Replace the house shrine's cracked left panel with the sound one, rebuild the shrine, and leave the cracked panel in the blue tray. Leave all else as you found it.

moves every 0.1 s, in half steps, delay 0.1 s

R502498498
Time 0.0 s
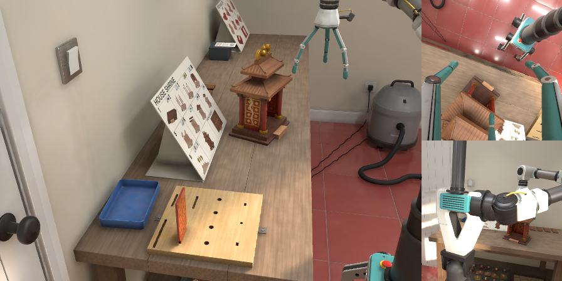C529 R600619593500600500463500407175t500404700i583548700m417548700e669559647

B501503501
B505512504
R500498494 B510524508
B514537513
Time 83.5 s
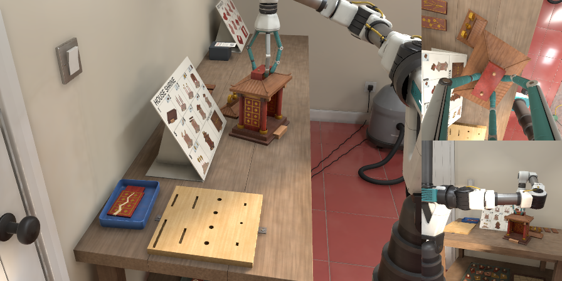C529 R553624603500600500585501448048t500464702i523516702m478516701e637582602

hold
hold
Rt500484499i512507500m488507500
Rt500478501i519511502m481511502
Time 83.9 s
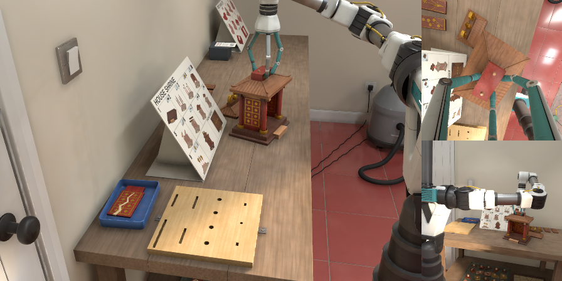C529 R553625603499600500585501448048t500464702i523516702m478516701e637583602

Rt500476501i520513502m480513502
R502500498t500484498i516508499m484509499
Rt500497497i509503497m490504497
Rt500504498i504500497m496500497
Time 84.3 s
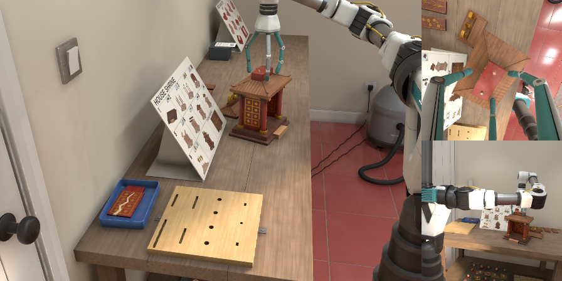C529 R553625603499600500585501448103t500437701i547529703m454529702e637583602

Rt500506499i501499498
Rt500504499m500498499
hold
Rt500501500
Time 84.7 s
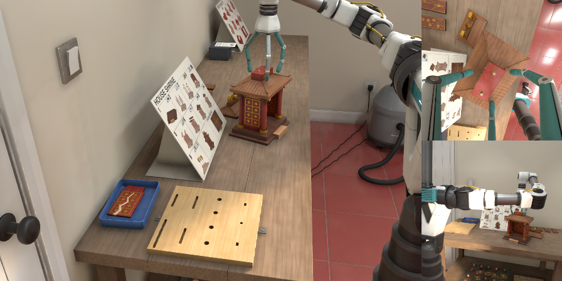C529 R553625604499600500585501448100t500444699i549528700m451528700e637583602

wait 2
R500480496
R502462496
R500446496
R502440496
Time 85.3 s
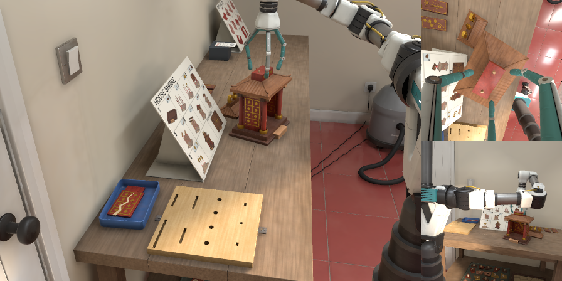C529 R553620603499600500585501448100t500444700i549528700m451528700e636582602

R500438496
R500440498
R488454521e488456493
R474474556e476458494
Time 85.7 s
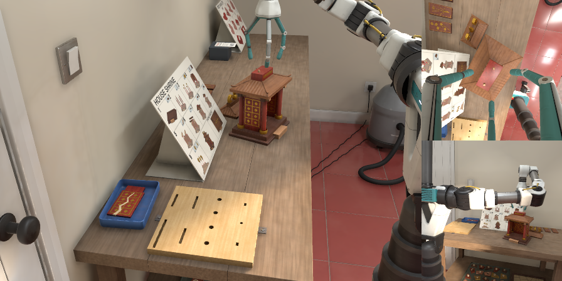C529 R552611604499600500585501448100t500444700i549528700m451528700e633577602

R457506589e466470493
R448536604e454492495
R445554610e444496494
R446558608
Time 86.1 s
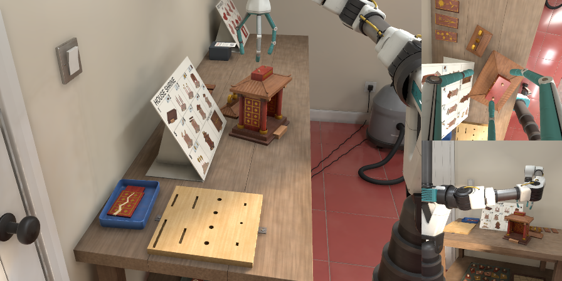C529 R544615621500600499585500448100t500444700i549528700m451528700e625573600

R448564606
R448572602
R455586593
R460598579
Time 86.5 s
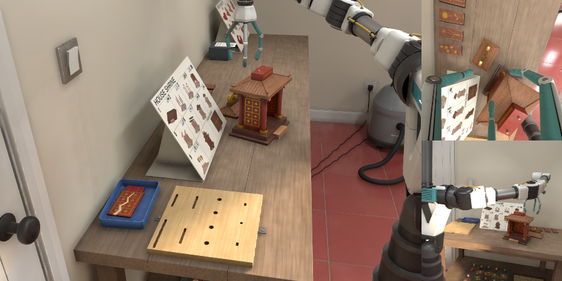C529 R534627640500600499585499448100t500444700i549528700m451528700e612573598

R469610560502498500500
R479616543
R488602523
R495578510
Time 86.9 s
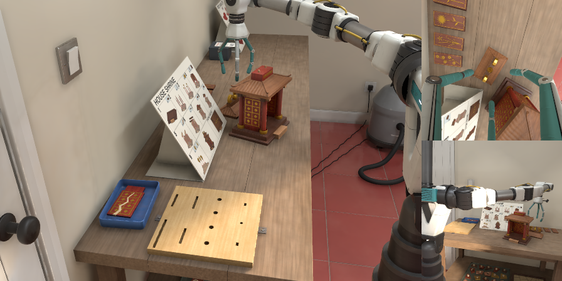C529 R530647649501600499586499449100t500444700i549528700m451528700e602580595

R502544500
R502520496
hold
hold
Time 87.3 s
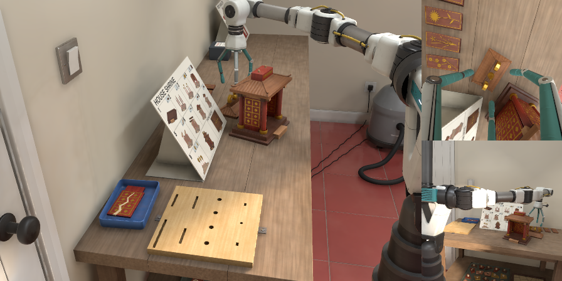C529 R529653649500600500586500449100t500444700i549528700m451528700e602583596

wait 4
R504496494
hold
hold
hold
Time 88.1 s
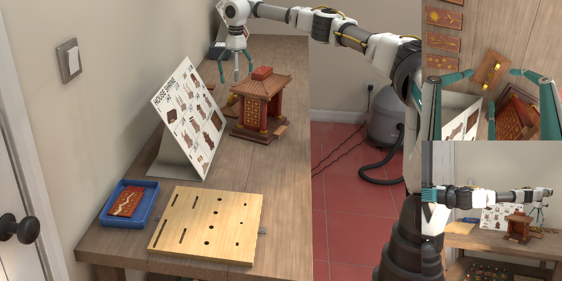C529 R530653649500600500586500449100t500444700i549528700m451528700e603583596

R502508496t500501500m501500500
R502524496t500507500i495497500m506497500
R502548496t500512500i490494500m510494500
R502566496t500512500i490494500m510494500
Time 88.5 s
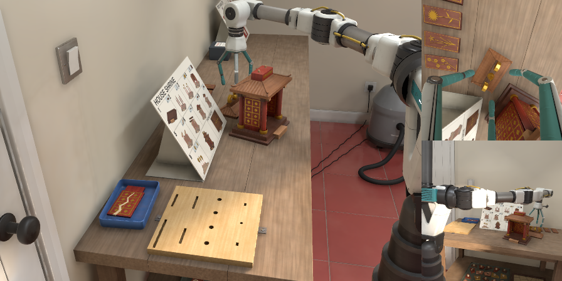C529 R530657649500600500586500449086t500451700i544525700m457525700e603585596

R502568496t500505500i491495500m504498500
R502560496t500504500m505498500
R502544496t500504499i496497499m505497499
R502530496t500513498i487492497m516491497
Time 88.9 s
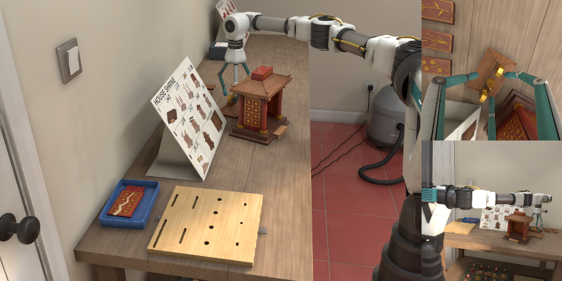C529 R530669649500600500586499449068t500459699i535520700m465521699e602590596

R502516496t500502500i497498499m503498500
Rt500496501i504503501m496502501
hold
hold
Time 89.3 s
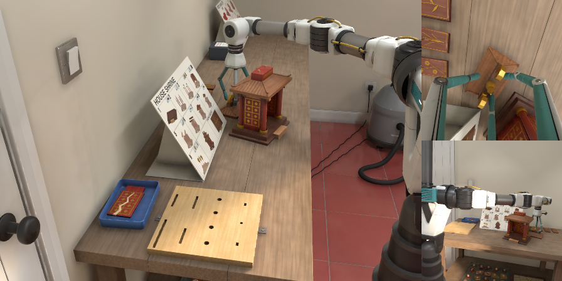C529 R529671650500600500586500449066t500460699i534520700m466519699e602591595

hold
Rt500514500i488493500m511494500
Rt500513501i484490498m516491499
Rt500513501i484491498m515491499
Rt500513500i485491498m515491498
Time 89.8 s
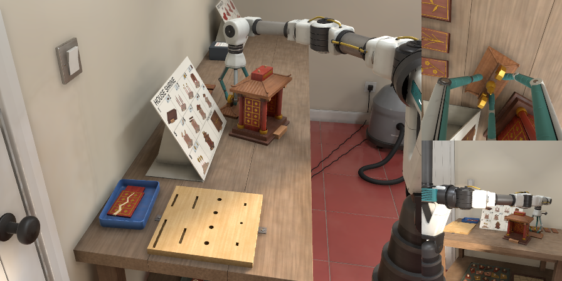C529 R529671650500600500586500449039t500472700i522513699m478513699e602591595

Rt500515498i486492497m515491497
Rt500515498i486491497m515491496
Rt500516497i486489496m515489495
Rt500516496i488486495m514487493
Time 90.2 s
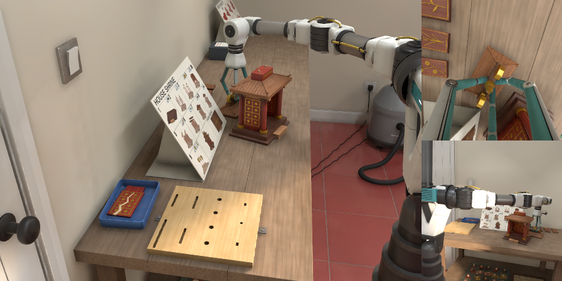C529 R529671650500600500586500449014t500482701i508508697m493508697e602591595

Ri491486495m509487495
Ri493487496m506487496
Ri494487496m505488496
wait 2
R502482496
R502464496
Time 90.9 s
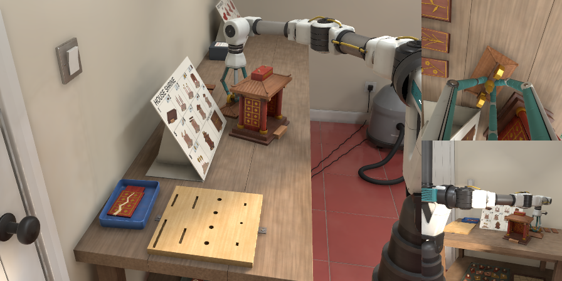C529 R530671650500600500586500449011t500481701i506507698m495507697e602591596

R502436494502502502500
R504410494
R504386494
R505372492
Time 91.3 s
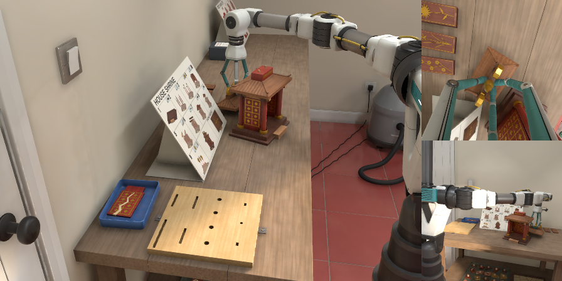C529 R529658650499600501585501448011t500481702i506506697m495506697e604585596

R505368490
R507366486500500502500
R514370475502500502500
R519374461
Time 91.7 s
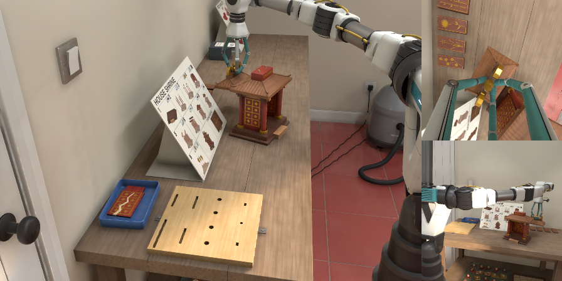C529 R530636648498600501585502448011t500481702i506506697m495506697e605576596

R530386442
R538396427e554468508
R543408413500500500500e563478511
R547416405500500502500
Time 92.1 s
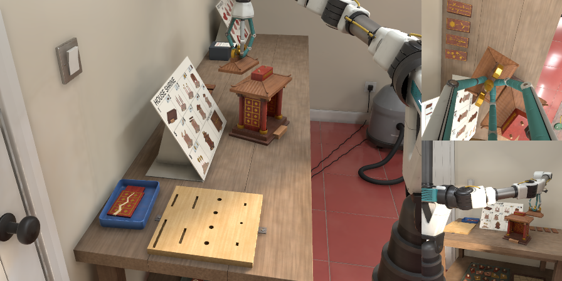C529 R535617637497600502585504448011t500481702i506506697m495506697e615570598

R548422401
R548426399
R548426397500500500500
R548426397e540484501
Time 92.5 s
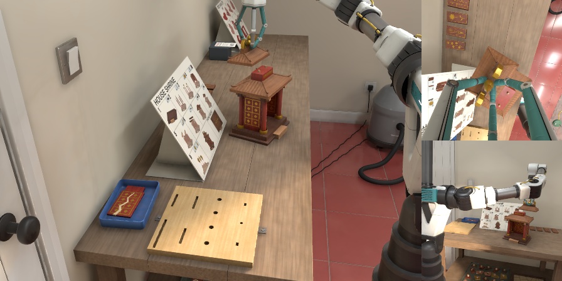C529 R543605621496600503585505448011t500481702i506506697m495506697e625570600

R550438399500500502500e546476499
R547458405e552474498
R533506432
R517546463
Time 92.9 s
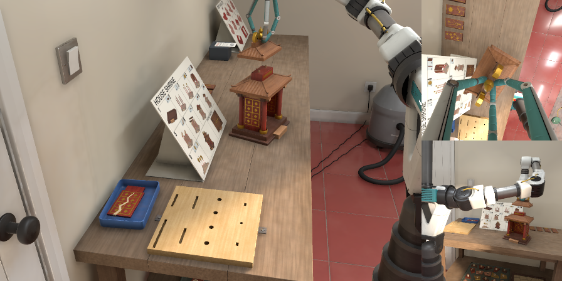C529 R551597605494600504585507448011t500481702i506506697m495506697e634566600

R505564488
R502554496
R502526496
R502508496
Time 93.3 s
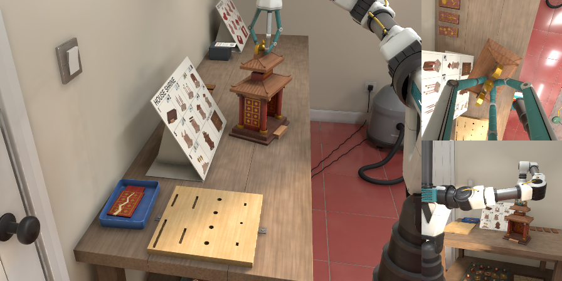C529 R552607604495600503585506448011t500481702i506506697m495506697e637571601

hold
hold
R502496496
hold
R504496494504500502500
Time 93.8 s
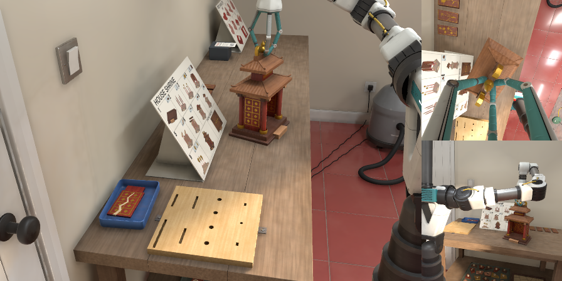C529 R552608604495600503585505448011t500481702i506506697m495506697e637571601

R506498494506500502500
R506500494
R504504494
R500506496
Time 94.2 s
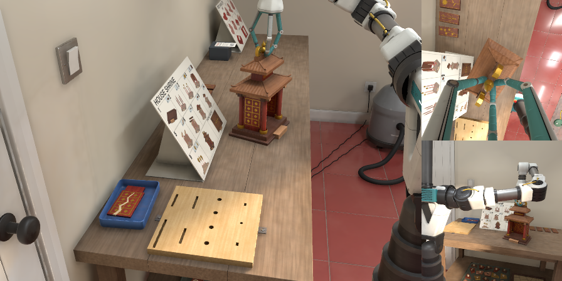C529 R552608604494600505585508448011t500481702i506506697m495506697e638572601

R500508496
R502508496
R502506496
hold
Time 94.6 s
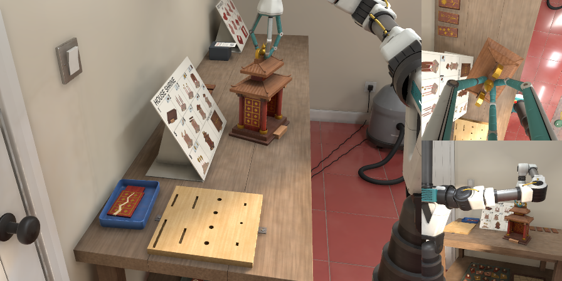C529 R552611604494600505585508448011t500481702i506506697m495506697e638573601

hold
R502498496
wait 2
Rt500488500i511506500m490506500
Rt500485501i512507501m488507501
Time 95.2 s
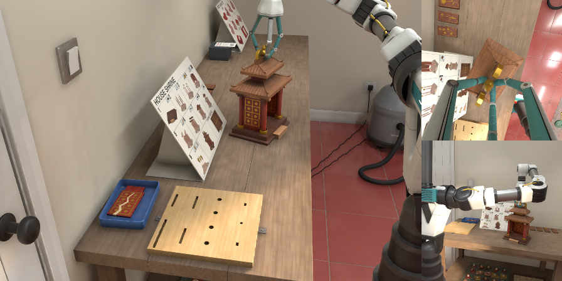C529 R552611604494600505585508448013t500479701i507506697m494506696e639573601

Rt500483501i513508501m489507500
Rt500485500i515509502m485508502
Rt500488499i517508502m482508503
Rt500489498i518508502m481509503
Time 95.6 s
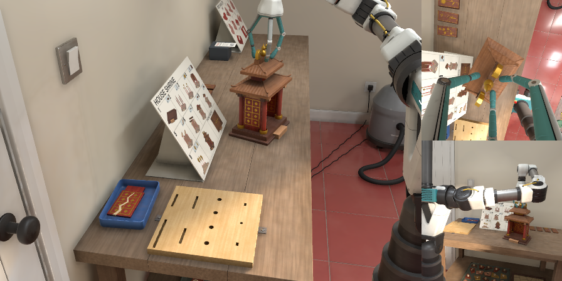C529 R552611604494600505585508448059t500457702i528518699m473517699e639573601

Rt500491498i517508500m483508501
Rt500495498m488506499
Rt500498499m493503499
Rm498501500
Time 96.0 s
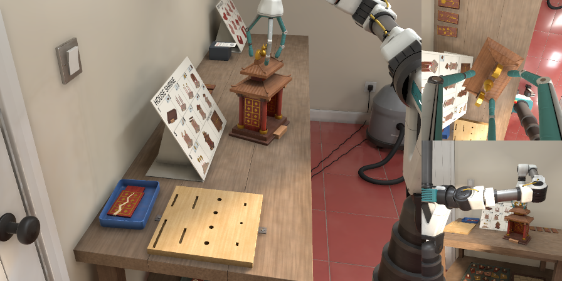C529 R552611604494600505585508448090t500448699i544526699m456526699e639573601

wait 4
R500498498
hold
hold
hold
R502482496t500497500i503501500m497501500
R502462496t500492500i507504500m493504500
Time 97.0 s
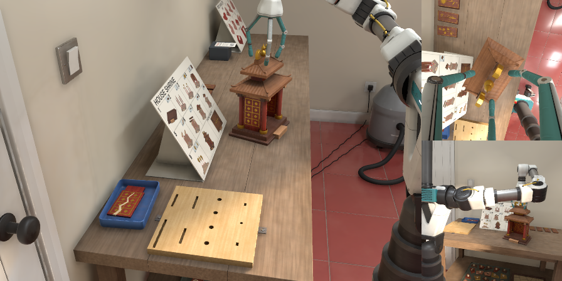C529 R552611604494600505585508448090t500448699i544526699m456526699e638573601

R500428496t500487500i512506500m488507500
R503404490t500484500i514508500m486508500e479460492
R506396468t500485500i514508500m486508500e485446489
R513406439e499434484
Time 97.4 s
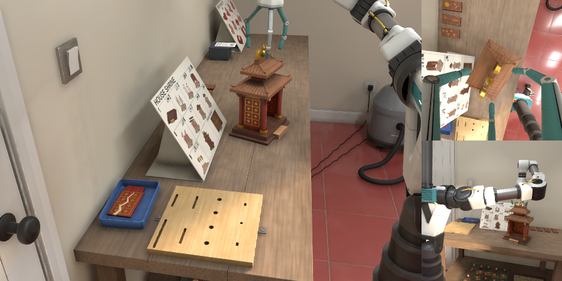C529 R552599603494600505585508448124t500431699i559534700m441534700e635566600

R519434405e509448487
R523462381e509468491
R526482374e504488496
R523490381e500488496
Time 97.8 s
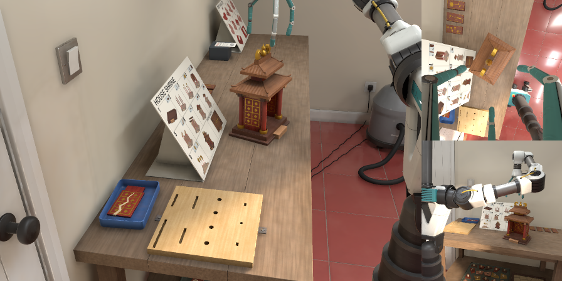C529 R555589587494600506585508448138t500425699i565538700m435538700e636558598

R519492403e498492498
R515492429
R509496459
hold
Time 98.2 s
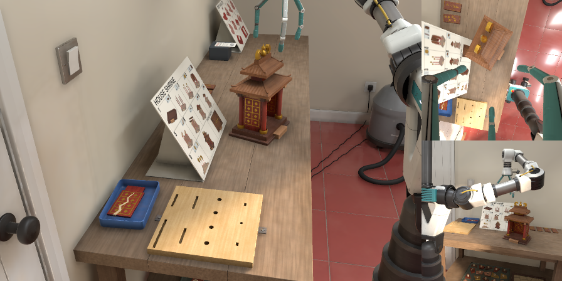C529 R558588572494600506585508448138t500425699i565538700m435538700e635556597

R502498494
hold
hold
hold
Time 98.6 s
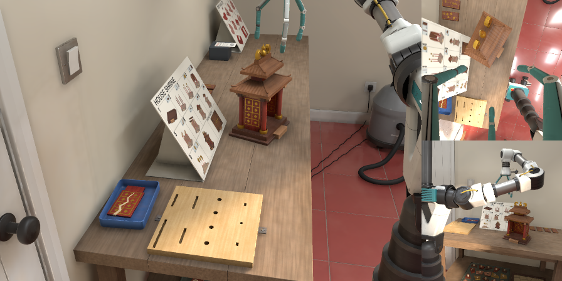C529 R558588570494600505585508448138t500425699i565538700m435538700e635556597

hold
hold
hold
hold
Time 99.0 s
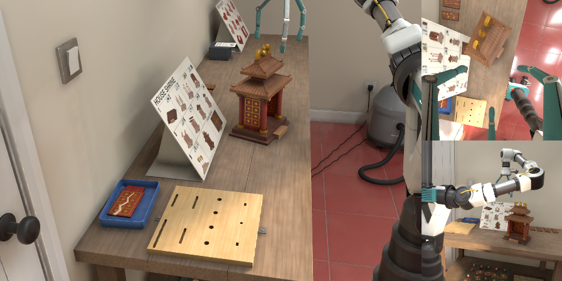C529 R558588571494600505585508448138t500425699i565538700m435538700e635556597

hold
hold
hold
hold
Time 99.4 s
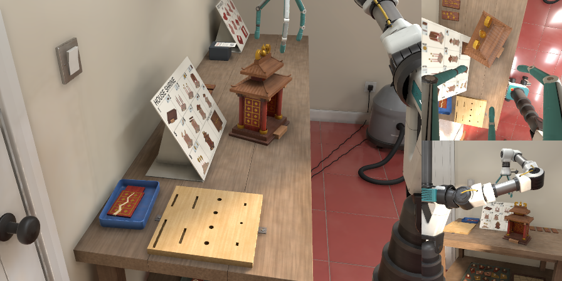C529 R558588571494600505585507448138t500425699i565538700m435538700e635556597

done
